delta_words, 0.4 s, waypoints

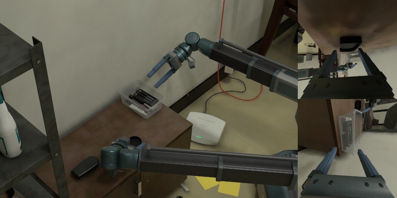R 33 1369 1537, -71 42 -57, -38 -90 -19, 70. L -47 1402 1217, 30 56 77, -93 0 36, 70. Camera 1817, 1 69 72, 100 -1 0

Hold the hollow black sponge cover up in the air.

R right 0 L right 1 down 7 away 3 tipnear 2 tipleft 1
